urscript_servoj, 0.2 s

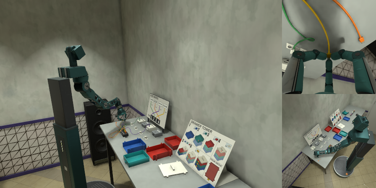R joints -17 39 51 -33 -101 -49, 601 95 34, 27 4 -96, 35 93 14, 11, tips 0 -15 136, 13 7 136, -10 6 135. Torso joints 706. Base. Camera -775 -1511 825, 71 67 -23, 68 -73 -6
servoj([-0.3036, 0.6862, 0.8914, -0.5746, -1.7596, -0.8631])
rq_move(236)
set_thumb([0.000, -0.015, 0.136])
set_index([0.013, 0.007, 0.136])
set_middle([-0.010, 0.006, 0.135])
set_torso([0.706])
set_base([0.000, 0.000, 0.0000])

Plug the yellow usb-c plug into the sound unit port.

servoj([-0.3038, 0.6844, 0.9020, -0.5756, -1.7667, -0.8674])
rq_move(239)
set_thumb([0.000, -0.014, 0.135])
set_index([0.011, 0.006, 0.135])
set_middle([-0.011, 0.006, 0.135])
